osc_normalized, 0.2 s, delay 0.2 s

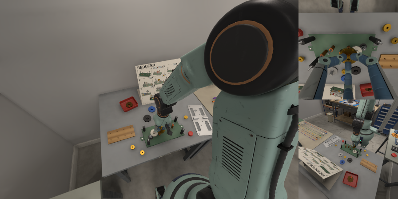R 343 78 102, 0 -1 -100, 37 93 0, 11, tips 0 -13 146, 12 7 146, -11 6 146. Base. Camera 46 197 715, 65 -11 -76, -17 -99 0

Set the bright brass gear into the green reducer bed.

[-0.002, 0.006, -0.010, 0.000, 0.000, 0.000, 1.00, 0.000, 0.000, 0.000, 0.000, 0.000, 0.000, 0.000, 0.000, 0.000, 0.000, 0.000, 0.000]
